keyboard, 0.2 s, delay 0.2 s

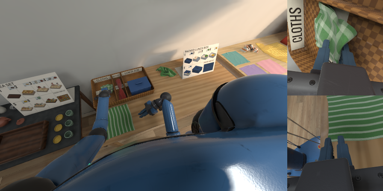R -20 680 245, -75 58 -33, -41 0 91, 12. L -363 791 533, -25 71 66, 25 71 -66, 23. Base. Camera 1597, 0 85 52, 100 0 0

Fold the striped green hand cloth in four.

L> d4 r5 s9 k1
